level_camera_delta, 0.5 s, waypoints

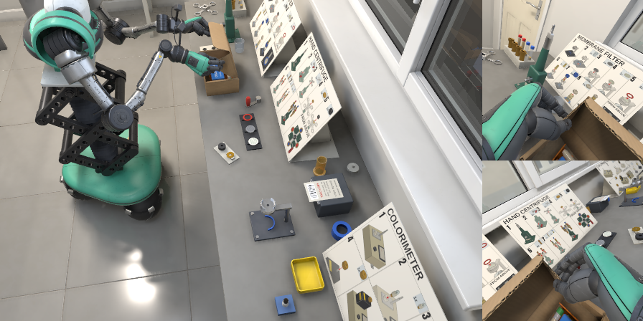R -96 1015 1305, 71 49 50, 58 -1 -81, 2, tips 17 38 123, 24 57 126, 6 53 123, -10 43 56, -22 42 51. L -129 1014 1498, 83 49 -27, -31 0 -95, 0, tips 16 -39 124, 16 -54 126, 6 -45 63, -10 -42 56, -22 -42 51. Base. Camera 1933, -1 78 62, 100 1 0

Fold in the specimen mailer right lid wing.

R473547499499499502498t499512495i497486495m500498499r500500500l501499501 L475545495500500501500t502482493i504520492m500500500r500500500l500500500 B500500500
